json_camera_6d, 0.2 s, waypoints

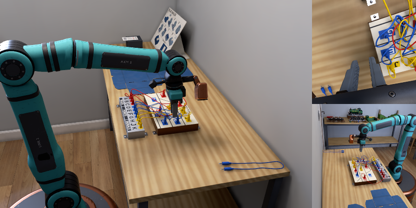R 76 35 1255, 4 85 52, -15 -51 85, 22. Camera 1604, 1 -86 -51
{"arm": {"position": [0.076, 0.035, 1.255], "rotation": [-0.988, 0.113, -0.108, -0.151, -0.510, 0.847], "gripper": 0.022}}

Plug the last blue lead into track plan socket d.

{"arm": {"position": [0.149, 0.072, 1.212], "rotation": [-0.984, -0.047, -0.170, -0.124, -0.501, 0.856], "gripper": 0.022}}
